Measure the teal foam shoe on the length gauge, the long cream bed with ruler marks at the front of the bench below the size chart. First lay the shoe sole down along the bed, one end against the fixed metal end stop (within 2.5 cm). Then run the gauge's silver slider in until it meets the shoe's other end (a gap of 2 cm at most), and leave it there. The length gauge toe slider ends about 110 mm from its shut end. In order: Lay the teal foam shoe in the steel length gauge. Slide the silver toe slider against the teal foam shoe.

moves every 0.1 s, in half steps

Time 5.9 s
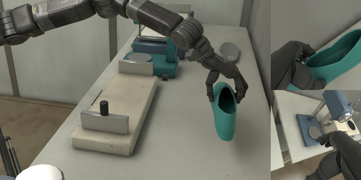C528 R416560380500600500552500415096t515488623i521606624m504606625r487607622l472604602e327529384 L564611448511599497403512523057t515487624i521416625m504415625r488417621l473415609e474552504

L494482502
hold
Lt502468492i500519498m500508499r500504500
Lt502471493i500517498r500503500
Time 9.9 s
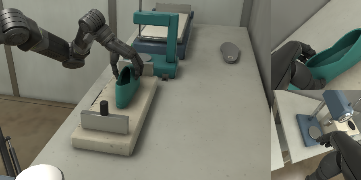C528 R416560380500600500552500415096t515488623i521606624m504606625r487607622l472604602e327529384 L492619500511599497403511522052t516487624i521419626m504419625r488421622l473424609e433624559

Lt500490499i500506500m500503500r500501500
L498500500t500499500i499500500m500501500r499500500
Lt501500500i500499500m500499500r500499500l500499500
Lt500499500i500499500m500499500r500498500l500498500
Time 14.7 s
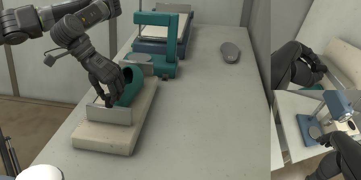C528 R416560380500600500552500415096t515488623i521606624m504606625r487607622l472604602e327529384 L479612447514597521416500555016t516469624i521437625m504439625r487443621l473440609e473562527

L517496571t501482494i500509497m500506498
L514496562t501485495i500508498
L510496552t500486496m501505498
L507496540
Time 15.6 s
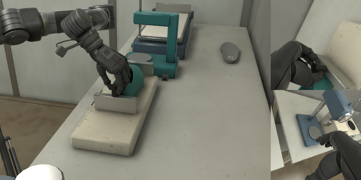C528 R416560380500600500552500415096t515488623i521606624m504606625r487607622l472604602e327529384 L483612464514597521416500555016t516469624i521436626m504439625r487443621l473440609e467578544

Lt500485495
L498496502t500492498i500504499m500503499
L498494500t500500499i500501500m500501500
L498484500t500501500i500499500m500499500r500499500l500499500
L496470500t500501500i500498500m500498500r500498500l500498500
L496450496500502498500t500501500i500498500m500497500r500497500l500497500
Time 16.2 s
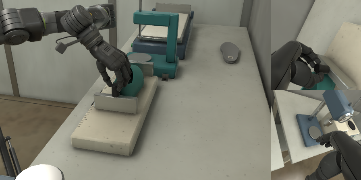C528 R416560380500600500552500415096t515488623i521606624m504606625r487607622l472604602e327529384 L483609464514597521416500555020t516471624i521435626m504438626r487442621l473440609e467577544

L494432492498502496500t500502500i500497500m500497500r500496500l500496500
L494418488494502492500t500508500i500492500m500491500r500487500l500488500
L492412486492504486500t499513500i500488500m500486500r500482500l501486500
L491418484491504484500t499516500i500484500m500484500r501485501l500484500
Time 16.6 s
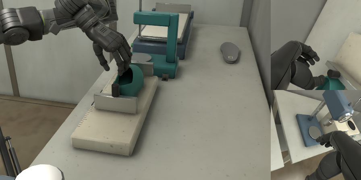C528 R416560380500600500552500415096t515488623i521606624m504606625r487607622l472604602e327529384 L482593461521596517418508556041t515481624i522425626m504426626r487427621l473426610e469572541

L490428486492504486500t499517500i500483500m500483500r501484501l500483500
L492450488494502492500t500518500i499482500m500482500r500483500l500483498
L496474494t500518500i499483500m500482500r500482500l500484496
Lt500518498i500487499m500482499r500480499l500486494
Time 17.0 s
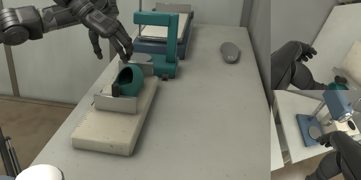C528 R416560380500600500552500415096t515488623i521606624m504606625r487607622l472604602e327529384 L482584459526596513419514557086t515503625i521401626m504403626r488406622l473405607e469566538

Li500490498r500487499l499490495
Lr500491499l499493496
Lr500496500l499496498
hold
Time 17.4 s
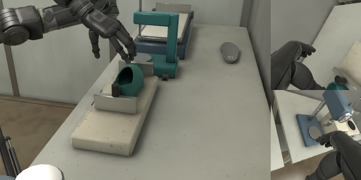C528 R416560380500600500552500415096t515488623i521606624m504606625r487607622l472604602e327529384 L482584459526596513419514557096t515512623i521394624m504394625r488393622l472398604e469566538

hold
hold
hold
hold
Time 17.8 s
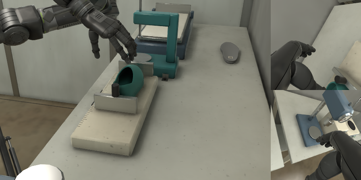C528 R416560380500600500552500415096t515488623i521606624m504606625r487607622l472604602e327529384 L482584459526596513419514557096t515512623i521394624m504394625r488393622l472396602e469566538

hold
hold
hold
hold
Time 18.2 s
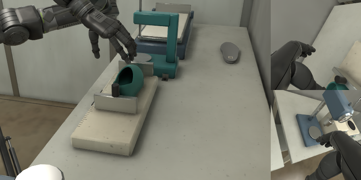C528 R416560380500600500552500415096t515488623i521606624m504606625r487607622l472604602e327529384 L482584459526596513419514557096t515512623i521394624m504394625r488393622l472396602e469566538

done
